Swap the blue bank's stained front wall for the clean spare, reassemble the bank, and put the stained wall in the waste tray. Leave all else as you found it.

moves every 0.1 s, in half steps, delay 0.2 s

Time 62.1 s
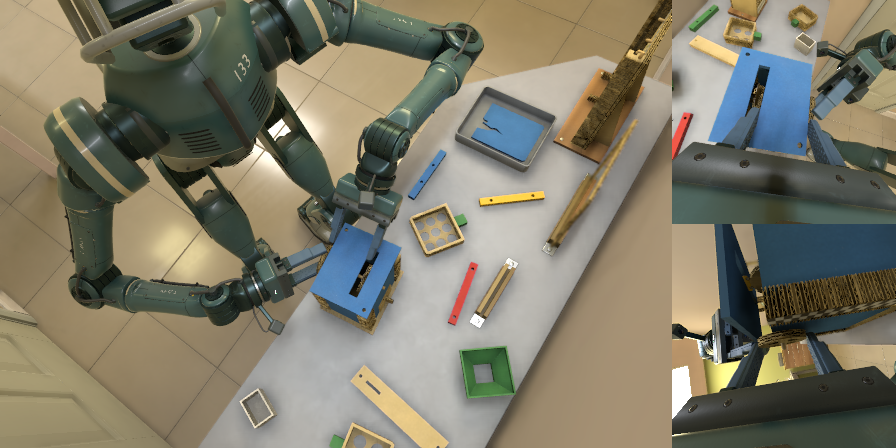C568 R467728325589514544492599485061e347734316 L481717325467572439412499547067e535701420

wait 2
L500502500
L500504500
L500508500
L500512500
L500512500502500501500
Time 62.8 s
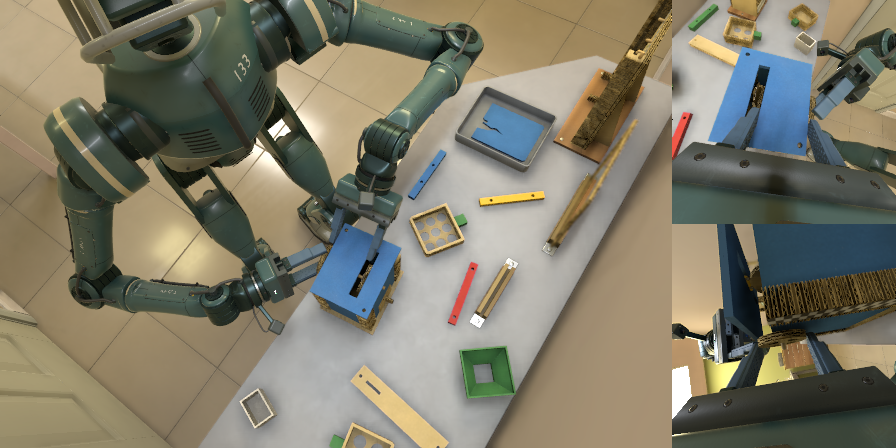C568 R467728325589514544492599485061e347734316 L481718325467572439412499547067e535702421

L500514500504500500500
L500516500
R501502498 L500516500504500500500
L501516498
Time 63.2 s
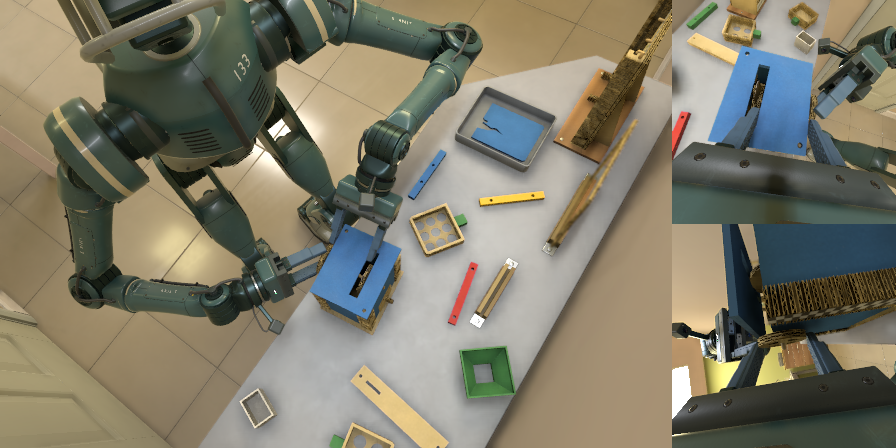C568 R467728325589514544492599485061e347734316 L481719325466572439412499547068e535702421

L501506498
hold
hold
L501502498503500499500
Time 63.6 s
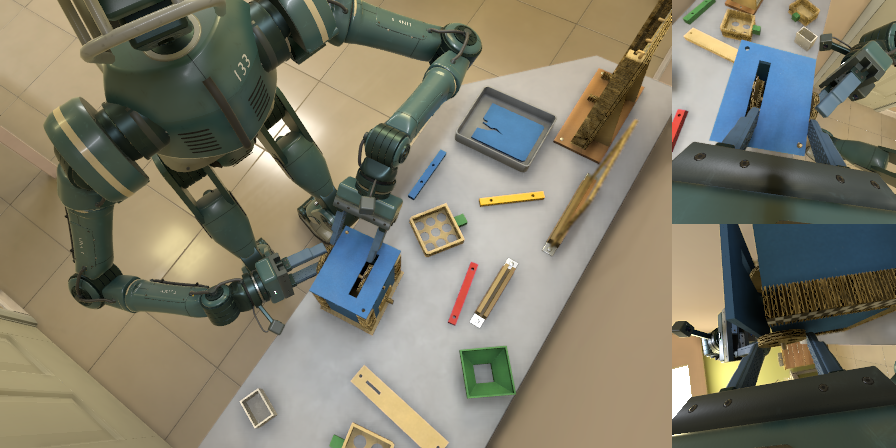C568 R467729325589514544492599485061e347734316 L481721325466573440412498547067e535703421

L501500498504500497500
L501496498505498496500
L501494498503498495500
L501492498503498495500
L501492498505498496500
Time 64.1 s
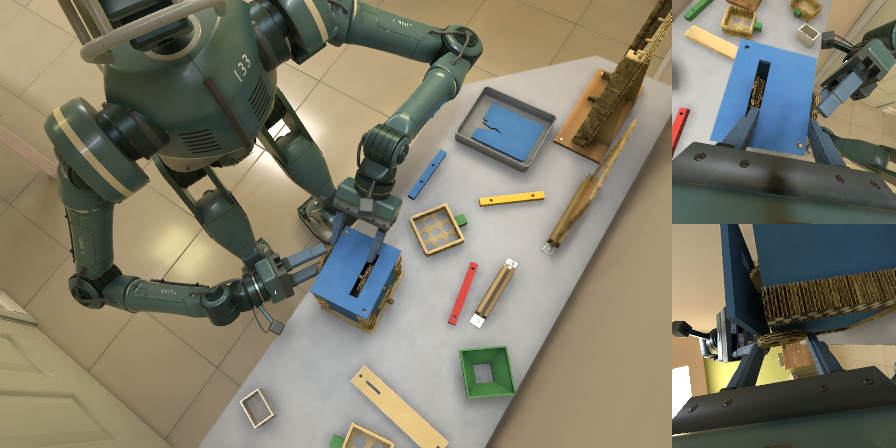C568 R467728325589513544493599485061e347734316 L481721325469575441411499546067e535702419

L501492498
L500496500503500499500
hold
L500500500502500501500
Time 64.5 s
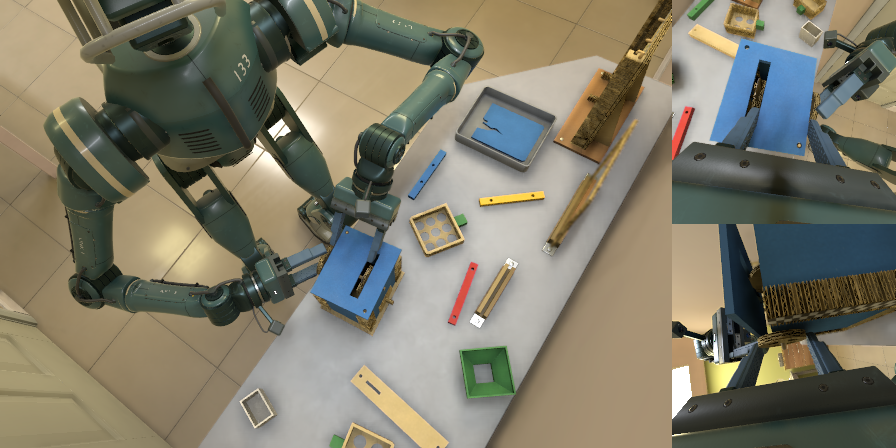C568 R467728325589513544493599485061e347734316 L482719325471577443411500546067e535701417

hold
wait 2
L500498500
L500496500503500499500
hold
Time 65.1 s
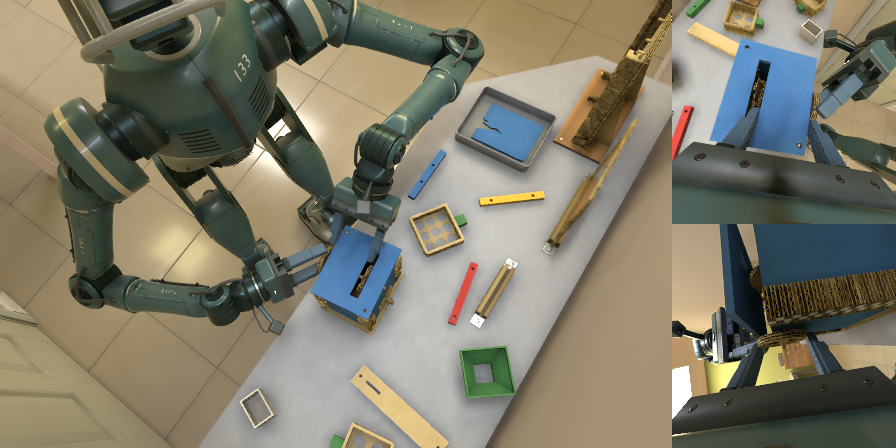C568 R468728325589513544493599485061e347734316 L482719325471577444411500546067e535701416

L500496500503502499500
L502496501504502497500
L503496499505502498500
hold
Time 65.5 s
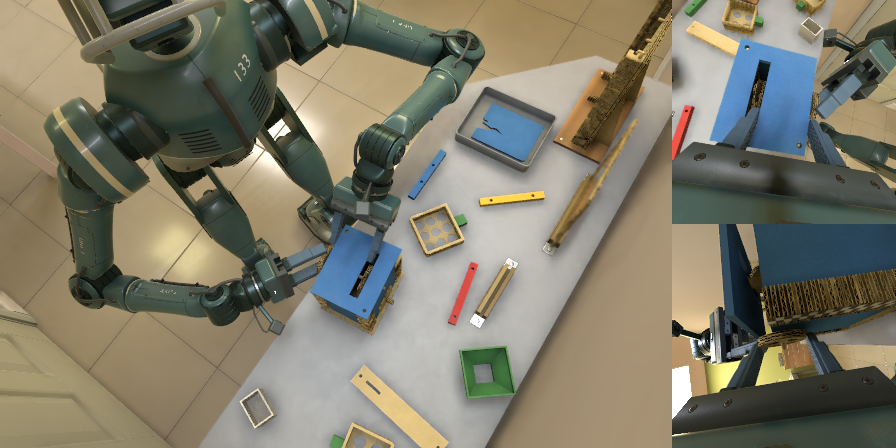C568 R467729325589514544492599485061e347734316 L482719325471579445411500547067e535700415

L501500498503500499500
hold
hold
hold
